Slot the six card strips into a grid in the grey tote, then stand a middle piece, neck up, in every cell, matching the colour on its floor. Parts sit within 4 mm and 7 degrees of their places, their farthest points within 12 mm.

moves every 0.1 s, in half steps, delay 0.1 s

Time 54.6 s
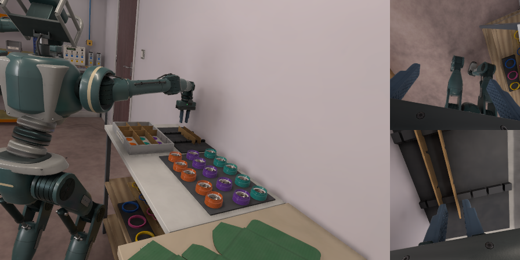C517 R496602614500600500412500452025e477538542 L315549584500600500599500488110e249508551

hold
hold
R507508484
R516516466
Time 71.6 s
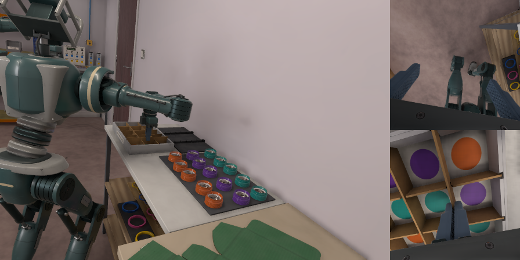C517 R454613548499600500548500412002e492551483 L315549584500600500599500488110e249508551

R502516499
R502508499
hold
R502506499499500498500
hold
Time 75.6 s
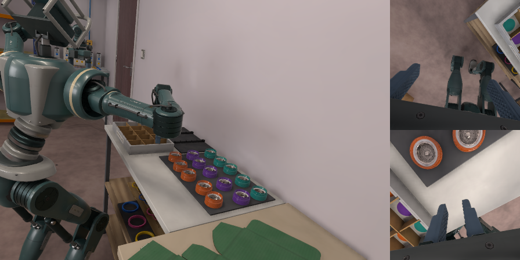C517 R471596505500600500516500401025e485550432 L353549586500600500589500455110e279508577

hold
hold
hold
hold
R508502506500508500492 L472500513
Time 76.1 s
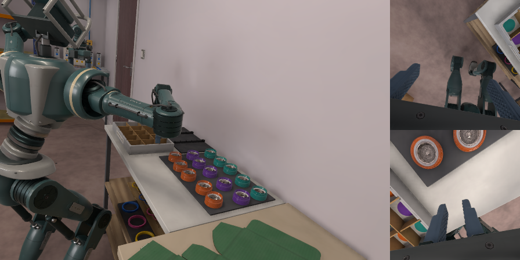C517 R471595506500600500516500401025e485550432 L352549586500600500590500455110e279508577

R519506513500516500500 L444500526
R528510521500526500500 L421502537
R534512526500532500500 L417502540
R538514531500536500500 L432500533
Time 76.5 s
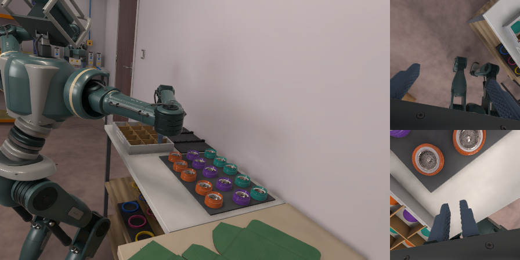C517 R475597509500600500502500400017e486548435 L340549592500600500589500455110e268516574

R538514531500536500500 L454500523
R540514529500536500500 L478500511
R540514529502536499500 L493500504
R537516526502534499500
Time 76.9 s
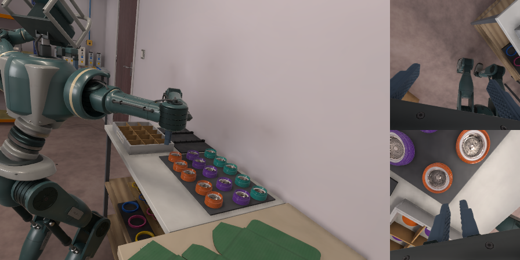C517 R484600515500600500476500403017e489546441 L332549596500600500589500455110e264519573

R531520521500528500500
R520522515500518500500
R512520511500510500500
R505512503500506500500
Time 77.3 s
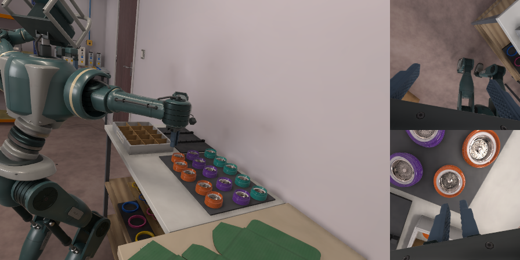C517 R489604520500600500459500409017e490545444 L332549596500600500589500455110e264519573

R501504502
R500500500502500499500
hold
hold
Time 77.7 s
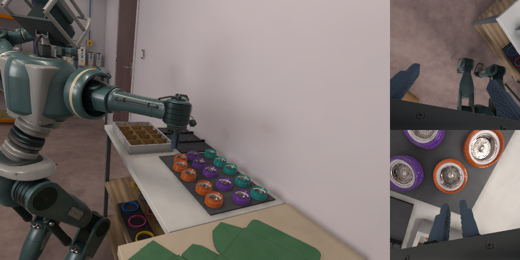C517 R490605520500600500458500409017e490545444 L332549596500600500589500455110e264519573

R518494490
R534488482
R534496482500502500500
R524508488
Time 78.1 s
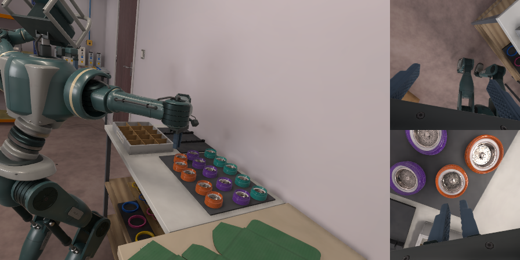C517 R494604518500600500458500409017e489546442 L332549596500600500589500455110e264519573

R512510493
hold
hold
hold
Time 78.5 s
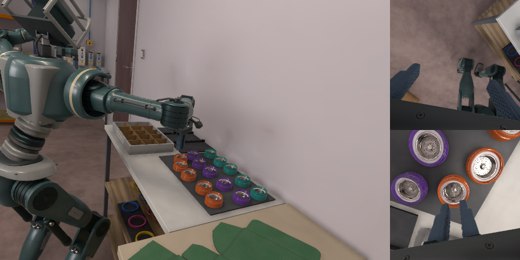C517 R496605516500600500457500410017e489546441 L332549596500600500589500455110e264519573

R506516498
R512530495
R512536495
R507530496
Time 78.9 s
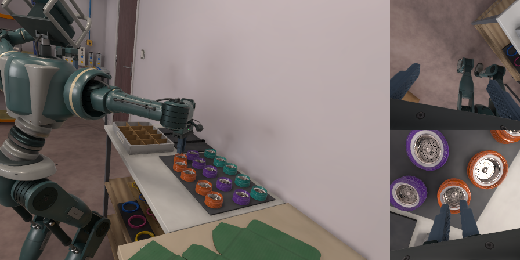C517 R498610516500600500457500410017e489547441 L332549596500600500589500455110e264519573

R503526497
R502522499500500500517
R500514500
R500506500
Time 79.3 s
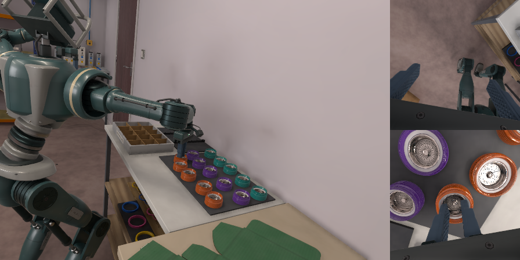C517 R499614515500600500457500410027e489547441 L332549596500600500589500455110e264519573

hold
hold
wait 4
R500474500
R498446504
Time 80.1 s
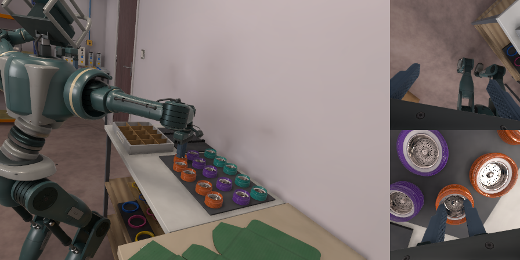C517 R498614515500600500457500410028e489547441 L332549596500600500589500455110e264519573

R490420519
R478416539
R461442566e517468561
R448476587e520458587
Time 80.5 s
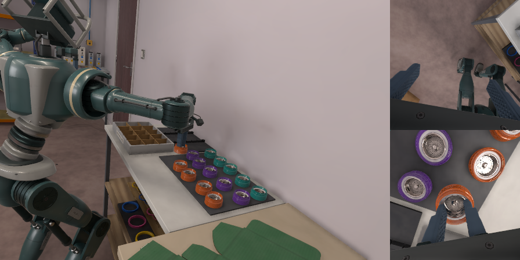C517 R495598521500600500457500410028e491543447 L332549596500600500589500455110e264519573

R441494601
R439498602
R438500604
R438500601
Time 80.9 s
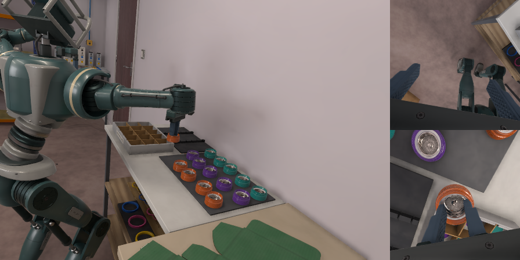C517 R483597541500600500457500410028e494536470 L332549596500600500589500455110e264519573

R439500602e484478612
R441500601e476480609 Le499494496
R439500602e469488606
R438500601e460492606
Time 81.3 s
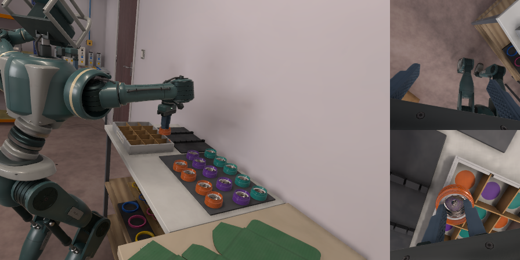C517 R470597563500600499457499410028e489532494 L332549596500600500590500455110e264518572

R440500599
R439498602
R439498602
R440500599
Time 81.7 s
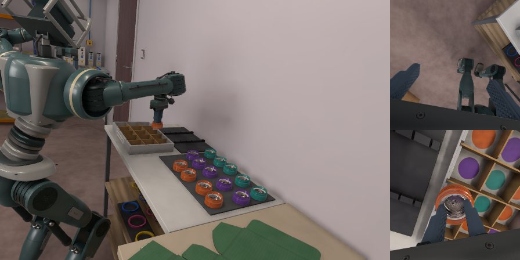C517 R457597584500600499457499410028e477532515 L332549596500600500589500455110e264518572

R441500598
R444500596
R451504582
R463510565
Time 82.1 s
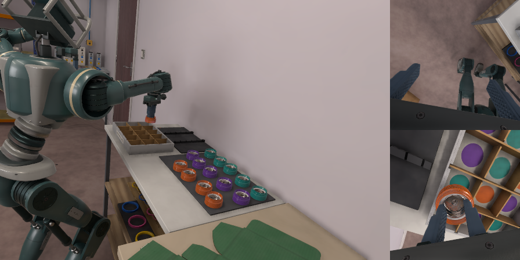C517 R445597604499600499457499410028e460536533 L332549596500600500589500455110e264518572

R479518541
R489520522
R499516508
hold
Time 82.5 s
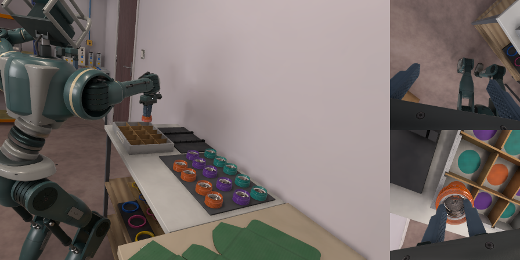C517 R440601612500600500457500410028e452540538 L332549596500600500589500455110e264518572

hold
R500498500
R499500498
R495510497
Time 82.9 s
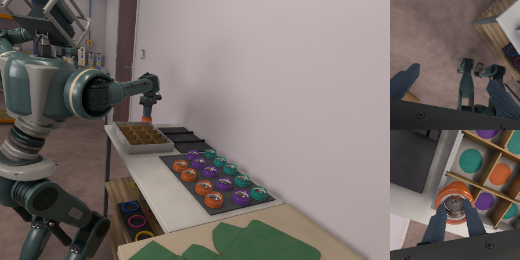C517 R440601612500600500457500410028e452540538 L332549596500600500589500455110e264518572

R492520494
R493528495
R496532498
R500538500
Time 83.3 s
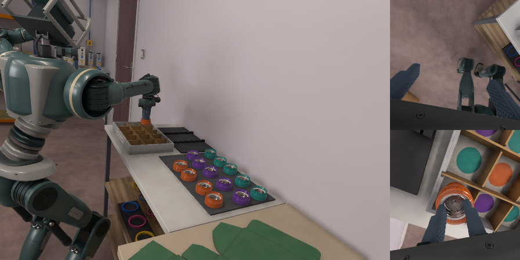C517 R439606611500600500457500410028e453542538 L332549596500600500590500455110e264518572

R500542500
R500542500
R500532500
R500518500
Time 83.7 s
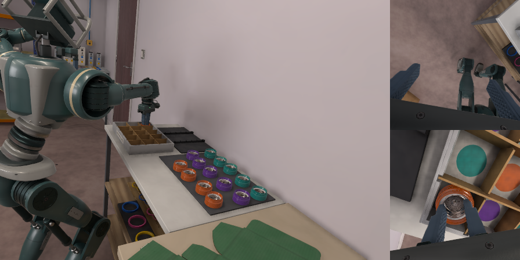C517 R439614611500600500457500410028e452547538 L332549596500600500590500455110e264518572

hold
hold
hold
R500504500500500500495
hold
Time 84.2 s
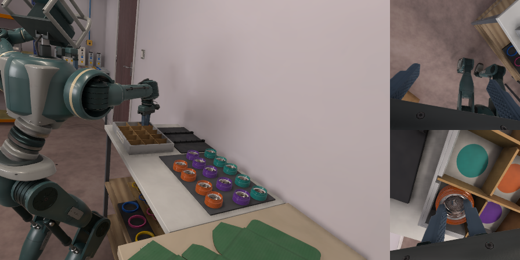C517 R439615611500600500457500410027e452547538 L332549596500600500589500455110e264518572

hold
hold
R500494500
R500480500
R502460499500500500493
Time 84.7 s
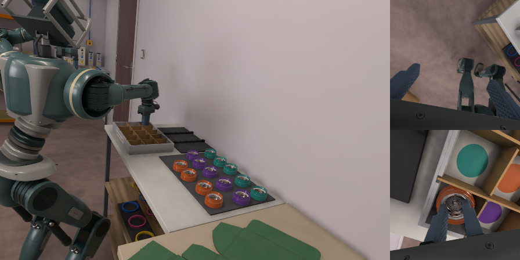C517 R439613611500600500457500410023e452546538 L332549596500600500590500455110e264518572

R503446495
R512448474
R530456442e572452448
R545472413
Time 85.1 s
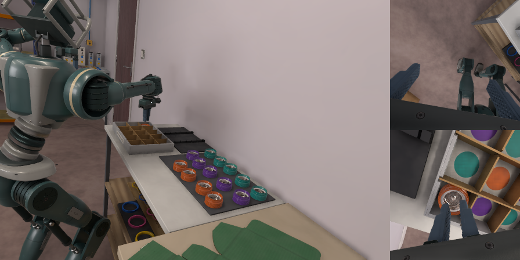C517 R442603606500600500457500410016e460538533 L332549596500600500590500455110e264518572

R550486401
R551496398
R552500400
R551502398
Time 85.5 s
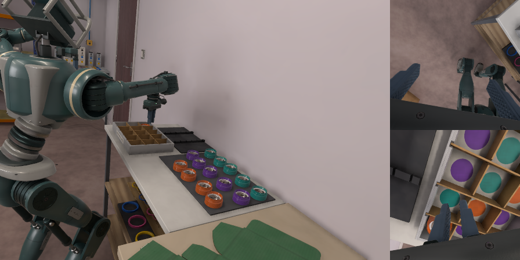C517 R452601585500600501457500410016e478533515 L332549596500600500589500455110e264518572

R551502398
R552502397
R552502400
R552502400e535504395
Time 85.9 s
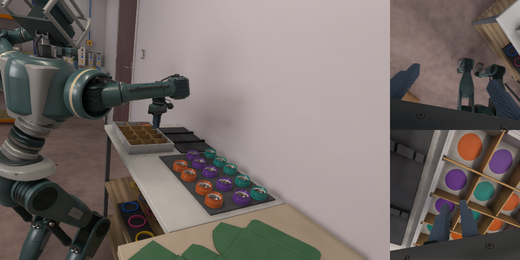C517 R463601564500600501457500410016e489534494 L332549596500600500589500455110e264518572

R552502400e527504395
R552502400
R550502401
R550502401 L500500500
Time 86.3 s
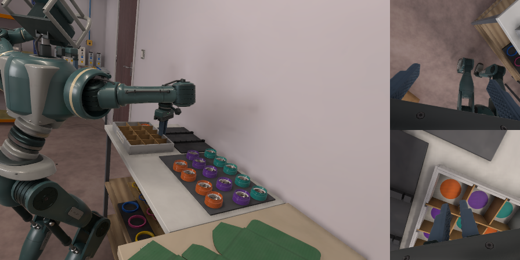C517 R474602543500600501457500410016e494536470 L332549596500600500589500455110e264518572

R551500398
R551500398
R550500401
R550502401
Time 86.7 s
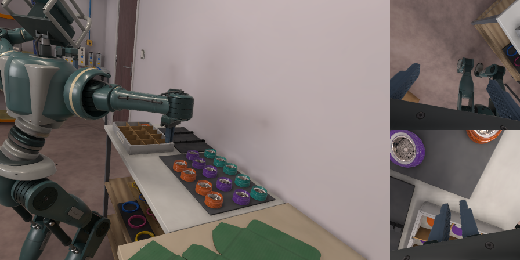C517 R485602522500600501457500410016e491544446 L332549596500600500589500455110e264518572

R549502402
R544504412
R537508428e463538437
R526512447
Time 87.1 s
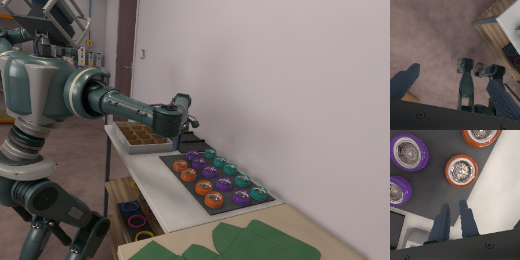C517 R494603503500600501457500410016e483552428 L332549596500600500590500455110e264518572

R517518468
R510516484
R503510495
hold
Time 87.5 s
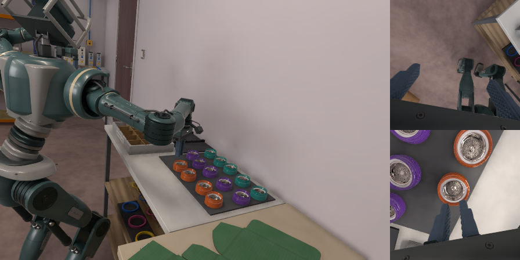C517 R496605499500600500457500410016e480554425 L332549596500600500590500455110e264518572

hold
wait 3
R500500503
hold
hold
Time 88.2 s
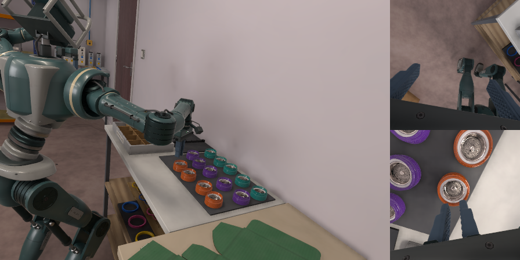C517 R496606499500600500457500410016e480554425 L332549596500600500589500455110e264518572

hold
R511514494
R519528489
R517534489
R511530494
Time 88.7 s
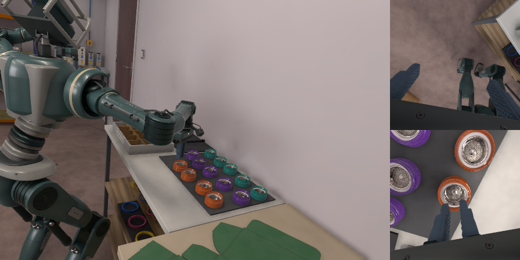C517 R499609498500600500457500410016e480554424 L332549596500600500589500455110e264518572

R505526496
R503522500500500500518
R500516500
R500508500
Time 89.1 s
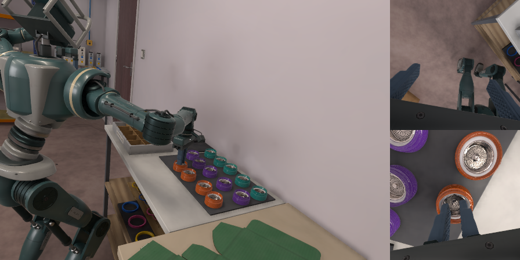C517 R500614497500600500457500410023e480554425 L332549596500600500589500455110e264518572

hold
hold
hold
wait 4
R500476500
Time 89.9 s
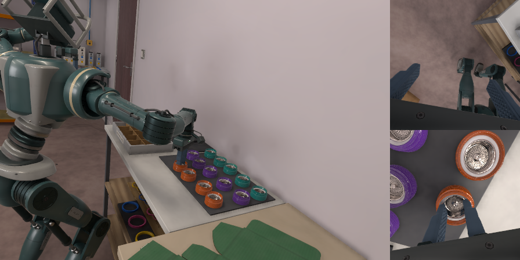C517 R500615497500600500457500410027e480554425 L332549596500600500590500455110e264518572

R498446501
R488420517
R474416534
R454442561
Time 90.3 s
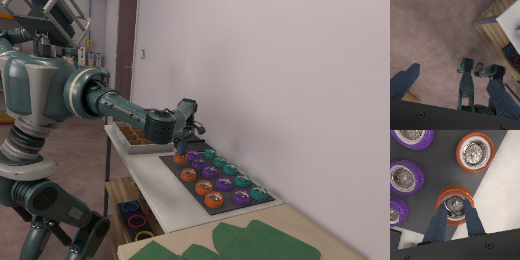C517 R497601501500600500457500410027e482552427 L332549596500600500590500455110e264518572

R440476584
R430496594
R429500596
R429500596e530452602
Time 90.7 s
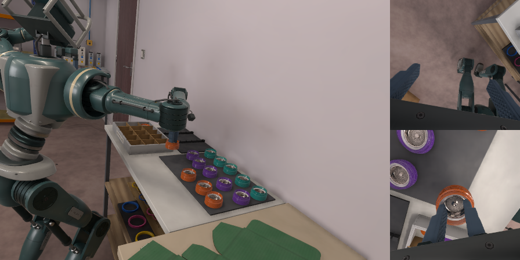C517 R483597519500600499457500410027e490544444 L332549596500600500589500455110e264518572

R429500596e524454607
R431498596e513456616
R429500596e505462618
R431500596
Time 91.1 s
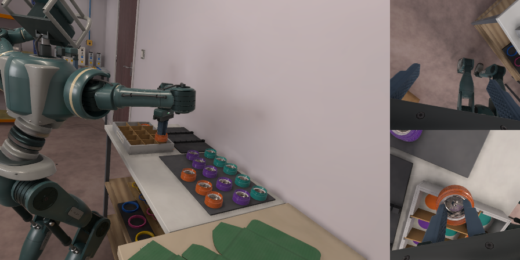C517 R468598539500600499457499410027e493535468 L332549596500600500589500455110e264518572

R430500594
R430500594
R430500597
R430498597e457484611
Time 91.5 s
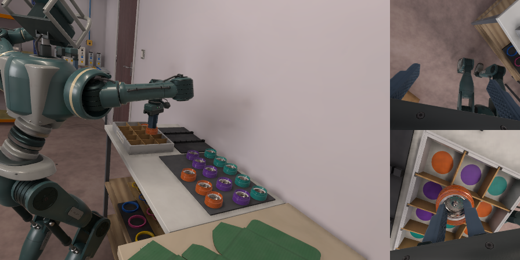C517 R454598559500600499457499410027e489531493 L332549596500600500589500455110e264518572

R430500594
R432498593
R433500589
R443504576
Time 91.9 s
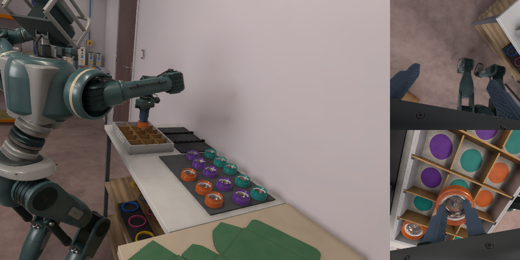C517 R439598578500600499457499410027e477530515 L332549596500600500589500455110e264518572

R456510560
R475518539
R488522520
R496516508502500499500
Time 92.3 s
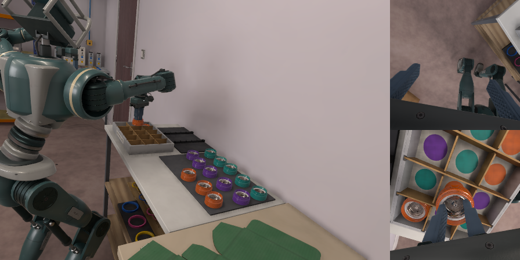C517 R432601587500600499457499410027e470533523 L332549596500600500589500455110e264518572

hold
hold
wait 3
R500500497
hold
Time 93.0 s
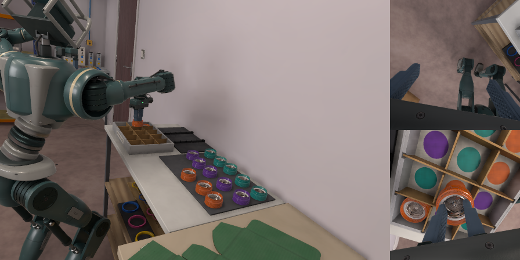C517 R432602587500600500457500410027e470533524 L332549596500600500590500455110e264518572

hold
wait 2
R502510499
R502522499
R502530499
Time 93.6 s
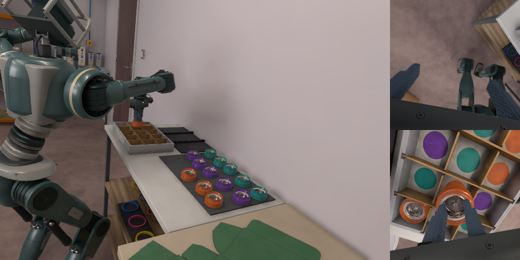C517 R432603587500600500457500410027e471534524 L332549596500600500590500455110e264518572

R500532500
R500538500
R500542500
R500540500e497514505
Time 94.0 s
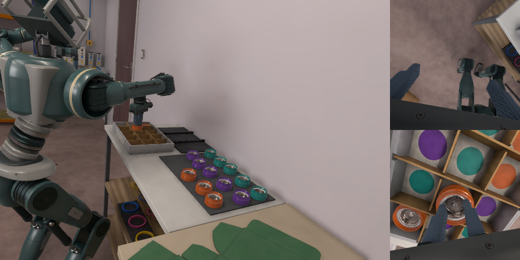C517 R433610587500600500457500410027e470538524 L332549596500600500590500455110e264518572

R500530500e497510505
R500516500e500504500
hold
hold
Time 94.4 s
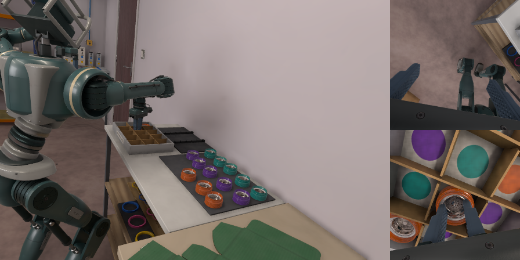C517 R432615587500600500457500410027e470539525 L332549596500600500589500455110e264518572

hold
hold
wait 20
R500506500500500500494
hold
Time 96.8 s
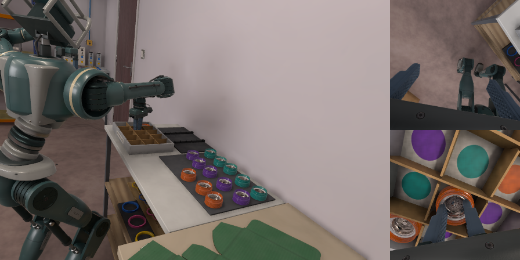C517 R432615587500600500457500410027e470539525 L332549596500600500589500455110e264518572

R500506497
hold
R500502497
R502488499
R502468499500500500495
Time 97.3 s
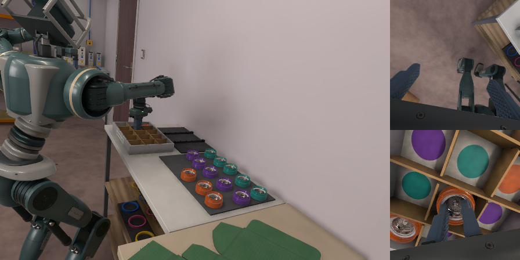C517 R432615587500600500457500410021e470539525 L332549596500600500590500455110e264518572

R502448496
R510444484
R533454452
R554468424
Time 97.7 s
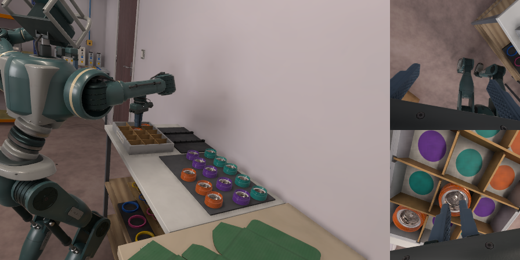C517 R434605585500600500457500410015e474533519 L332549596500600500590500455110e264518572

R564484408
R566494407
R566498407e549496402
R567500405e544498393
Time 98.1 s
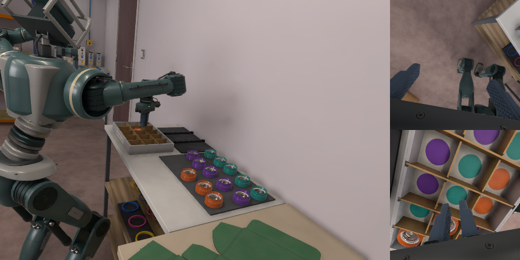C517 R447602566500600501457500410015e487532499 L332549596500600500589500455110e264518572

R566500404
R566502404
R564502405
R567502405
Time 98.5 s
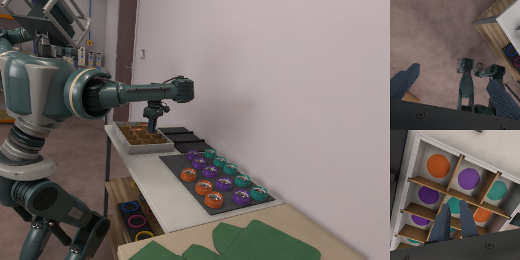C517 R461602546500600501457500410015e493535475 L332549596500600500589500455110e264518572

R566500407
R566500407
R564502405
R566502404
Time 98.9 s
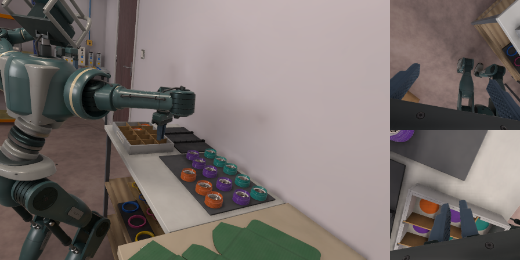C517 R475602526500600501457501410015e492543449 L332549596500600500589500455110e264518572

R566500404
R566500407
R566500407e452550417
R566502407
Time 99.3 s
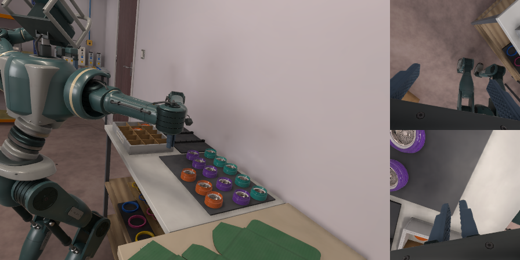C517 R489602506500600501457501410015e483552428 L332549596500600500590500455110e264518572

R564502408
R562502409497498500500
R552504425
R539510444e474516475
